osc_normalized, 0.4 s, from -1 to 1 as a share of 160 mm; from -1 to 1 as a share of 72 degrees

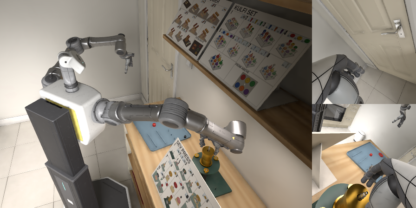R 271 -711 212, -1 0 -100, 35 93 0, 66, tips 12 10 134, 25 92 136, 6 92 135, -11 44 71. L 661 82 318, 0 0 -100, -94 -35 0, 104, tips 9 10 133, 25 -112 135, 6 -113 135, -11 -113 131. Base. Camera -556 -848 1083, 70 40 -59, 49 -87 1

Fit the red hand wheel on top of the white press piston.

[0.224, 0.355, 0.133, 0.001, 0.001, 0.286, -0.29, 0.002, -0.036, 0.000, 0.000, 0.012, 0.000, 0.000, 0.019, 0.000, 0.000, 0.000, 0.017, -0.001, 0.002, 0.001, 0.000, 0.000, 0.000, -1.00, 0.000, 0.000, 0.000, 0.000, 0.000, 0.000, 0.000, 0.000, 0.000, 0.000, 0.000, 0.000, 0.000, 0.000, 0.000]
